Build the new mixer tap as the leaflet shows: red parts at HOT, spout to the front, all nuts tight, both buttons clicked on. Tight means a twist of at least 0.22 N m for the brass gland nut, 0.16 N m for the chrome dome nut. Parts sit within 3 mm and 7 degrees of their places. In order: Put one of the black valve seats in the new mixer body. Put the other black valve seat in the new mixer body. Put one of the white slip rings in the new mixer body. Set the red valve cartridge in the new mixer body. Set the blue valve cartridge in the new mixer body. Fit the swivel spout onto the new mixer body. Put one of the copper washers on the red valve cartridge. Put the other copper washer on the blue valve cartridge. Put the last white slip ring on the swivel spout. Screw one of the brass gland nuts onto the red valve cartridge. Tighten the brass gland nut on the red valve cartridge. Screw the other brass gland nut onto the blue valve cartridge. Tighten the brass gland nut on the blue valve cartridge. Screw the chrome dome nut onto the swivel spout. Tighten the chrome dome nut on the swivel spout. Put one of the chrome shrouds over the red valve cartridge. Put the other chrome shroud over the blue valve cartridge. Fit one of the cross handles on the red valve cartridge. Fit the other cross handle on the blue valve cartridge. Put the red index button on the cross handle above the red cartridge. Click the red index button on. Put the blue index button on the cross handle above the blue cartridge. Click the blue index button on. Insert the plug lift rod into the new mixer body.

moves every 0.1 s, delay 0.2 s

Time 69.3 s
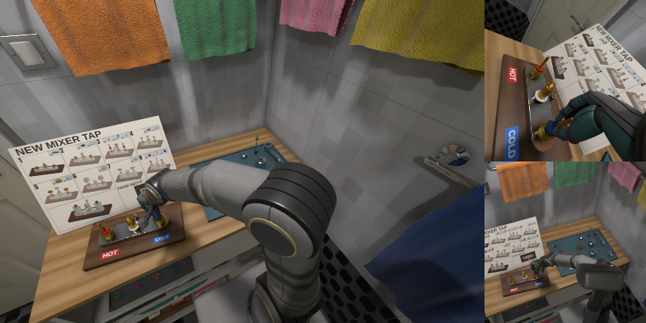C543 R434630331500600500415500553005t513530605i520547606m505548606e517547282

R500502501t500501500
R500505501t500501500i500501500
R500509501
R501512501t500502499m500500499
R501514501
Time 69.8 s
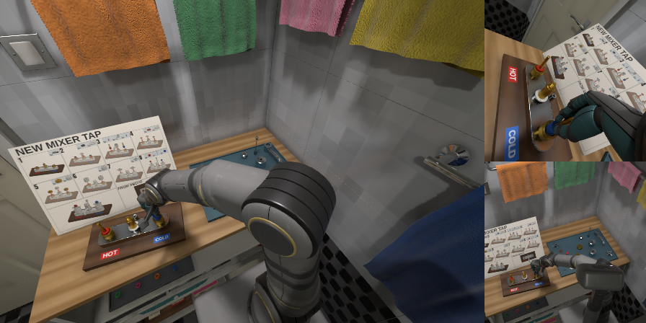C543 R434631331500600500415500553004t513530605i520547605m505547606e516547283

R501516500
R501516500
R501515501t500503499m501501501
R501514501
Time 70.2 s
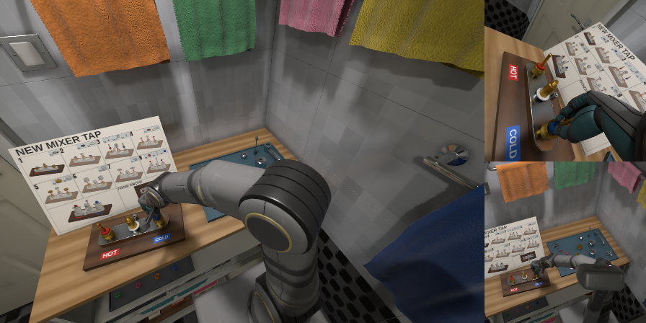C543 R434634331499600501415499553004t512530604i520547605m505546604e515547285

R501514501t501504499i500499500m500501501
R501515501t501506498i499498499m500500501
hold
hold
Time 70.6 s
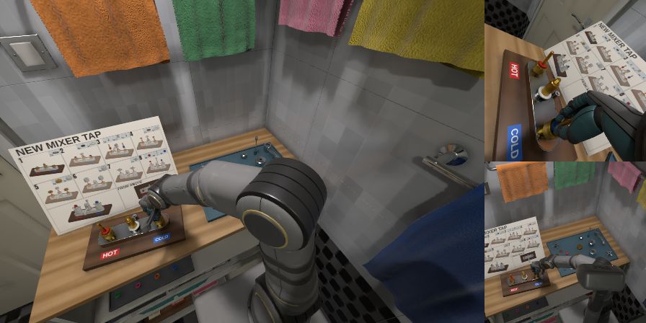C543 R433635332499600501415498553003t512530604i520546605m505546604e514547286

Rm500501501
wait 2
R502512501t501503500i500499500m500500501
R502507501t501500500i500499500m500499500
R502493501t500499500i500501500m500501500
R503475501499501499500t500498500i500502500m500502500
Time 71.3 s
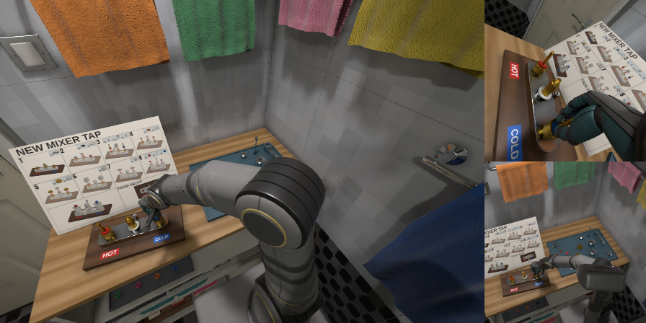C543 R433635332499600501415499553004t512529604i520546605m505545603e514547286

R504450503500505500500t500497500i500503500m500503500
R508432507500509500500t500496500i500503500m500503500
R522439522500514500500t500491500i500510500m500511501
R539456539500516500500t501486501i500515501m500516502
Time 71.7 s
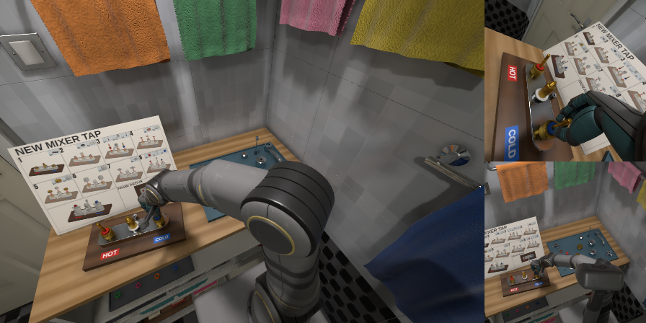C543 R434626332500600500416500555008t512527604i520548605m505547603e518546279

R554478554500518500500t501485501i500517501m500518502
R560492560500518500500
R562500562500518500500t500495500
R563504563500518500500
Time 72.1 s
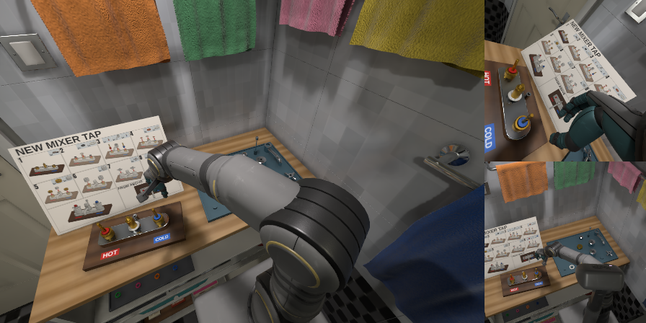C543 R446612344500600500427500568039t513513605i520565606m505564605e522546275

R563504563500518500500
R563504563500518499500
R563505562500518499500
R563505562500518499500
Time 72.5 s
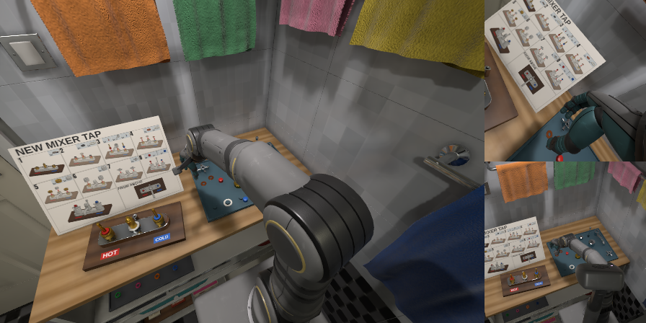C543 R466613364499600500442500582045t513510605i520568606m505568606e522546280

R563505562501518500500
R563504562501518500500
R562504562501518500500
R563504563500518499500e506515544
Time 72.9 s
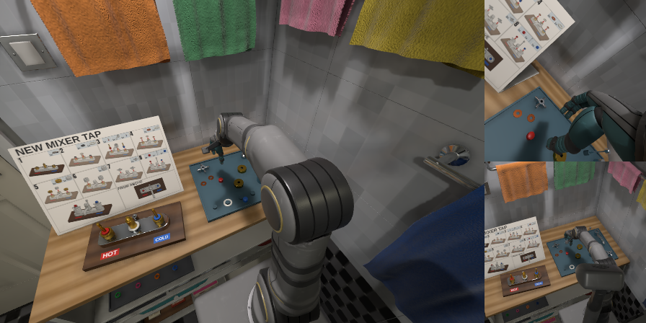C543 R485614384500600500459500591045t513510605i520568606m505568606e521548290

R563505563500518500500
R563505563500518500500
R562506562501518500500
R560508561501518499500
